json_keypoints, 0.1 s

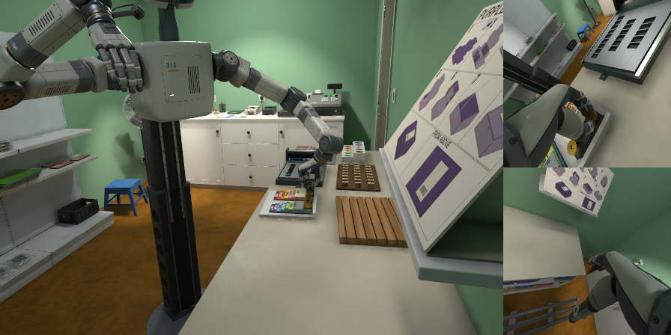R 456 -326 524, 0 0 -100, 100 0 0, 96, tips 15 -12 123, 21 106 124, 4 106 125, -13 107 122, -28 104 102. L 348 426 54, 0 0 -100, 99 13 0, 15, tips 13 -31 123, 24 -63 125, 6 -60 124, -10 -43 55, -22 -42 51. Base. Camera 1233 -605 559, -74 60 -29, 64 77 -5
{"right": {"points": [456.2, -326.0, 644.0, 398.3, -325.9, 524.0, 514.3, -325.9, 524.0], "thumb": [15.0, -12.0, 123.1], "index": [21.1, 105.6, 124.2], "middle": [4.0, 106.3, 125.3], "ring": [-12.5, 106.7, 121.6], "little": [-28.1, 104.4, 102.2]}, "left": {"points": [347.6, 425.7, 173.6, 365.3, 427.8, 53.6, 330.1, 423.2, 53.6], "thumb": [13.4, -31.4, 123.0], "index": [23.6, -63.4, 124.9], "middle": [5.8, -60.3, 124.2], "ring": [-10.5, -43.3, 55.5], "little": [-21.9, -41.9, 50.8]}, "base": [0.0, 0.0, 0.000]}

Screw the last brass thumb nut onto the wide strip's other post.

{"right": {"points": [456.3, -325.8, 644.0, 398.4, -325.7, 523.9, 514.4, -325.8, 524.0]}, "left": {"points": [346.9, 426.8, 174.6, 357.5, 427.2, 54.6, 336.9, 427.9, 54.6], "thumb": [14.3, -51.2, 115.6], "index": [21.6, -51.4, 121.0], "middle": [5.7, -50.9, 119.8], "ring": [-10.7, -43.7, 55.3], "little": [-21.4, -41.9, 50.8]}, "base": [0.1, -0.1, 0.000]}
